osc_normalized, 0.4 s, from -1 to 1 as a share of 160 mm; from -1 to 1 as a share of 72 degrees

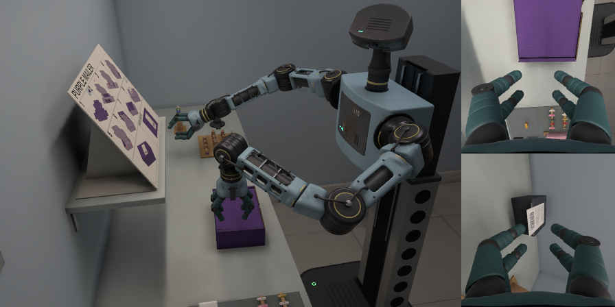R 663 -490 895, 89 -17 -42, 41 -7 91, 38, tips 19 -27 131, 19 27 131, -19 27 131, -19 -27 131. L 532 155 925, -1 -14 -99, -99 12 0, 48, tips 19 32 131, 19 -33 131, -19 -32 131, -19 32 131. Base. Camera 673 1045 1620, -14 -86 -49, -98 18 -4

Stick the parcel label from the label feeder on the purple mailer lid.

[-0.003, -0.003, 0.004, 0.001, 0.000, 0.000, 0.32, 0.000, 0.000, 0.000, 0.000, 0.000, 0.000, 0.000, 0.000, 0.000, 0.000, 0.000, 0.000, -0.004, -0.002, 0.004, 0.000, -0.001, 0.000, 0.13, 0.000, 0.000, 0.000, 0.000, 0.000, 0.000, 0.000, 0.000, 0.000, 0.000, 0.000, 0.000, 0.072, -0.131, 0.011]
